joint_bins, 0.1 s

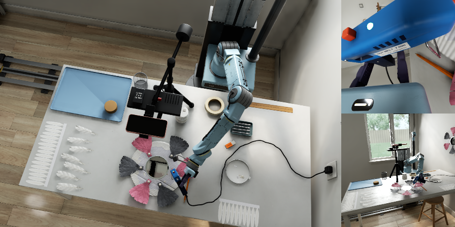R joints -13 64 -38 75 23 -23 -73, 854 -143 83, 88 -39 -28, -33 -6 -94, 51. Torso joints 384. Base. Camera 1151 -206 1617, -40 -3 -92, -18 98 4

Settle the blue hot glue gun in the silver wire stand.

127 127 127 132 128 124 130 160 128 128 128 128
